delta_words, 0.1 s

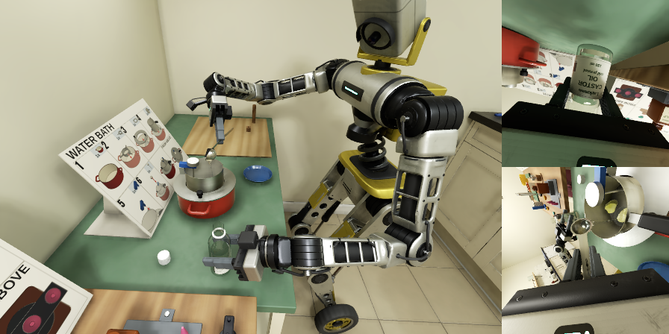R -84 320 646, 16 60 -78, -22 80 57, 16. L -70 451 334, -93 31 22, -23 0 -97, 49. Base. Camera 530, 2 55 84, 100 -3 0

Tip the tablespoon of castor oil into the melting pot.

R left 6 up 2 away 2 tipnear 3 tipright 12 close 7 L down 11 tipaway 0 close 9 B500500500
